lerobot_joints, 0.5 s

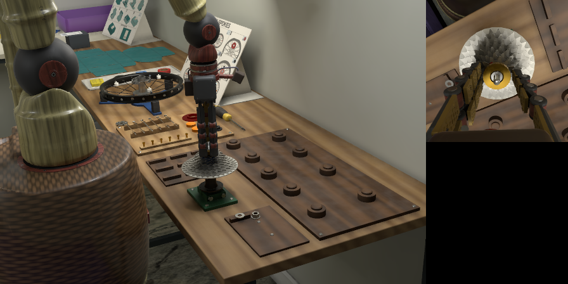R joints -8 -6 40 120 0 26 -154, 380 51 950, -1 0 -100, 31 95 0, 47. Torso joints 269. Camera -1 -1190 1487, 28 88 -38, 94 -32 -6
{"j1.pos": -8.1, "j2.pos": -6.0, "j3.pos": 40.3, "j4.pos": 120.3, "j5.pos": 0.1, "j6.pos": 25.6, "j7.pos": -153.7, "grip.pos": 35, "t1.pos": 268.9}

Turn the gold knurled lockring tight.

{"j1.pos": -8.3, "j2.pos": -6.0, "j3.pos": 40.2, "j4.pos": 120.3, "j5.pos": -0.4, "j6.pos": 25.7, "j7.pos": -164.3, "grip.pos": 23, "t1.pos": 268.9}
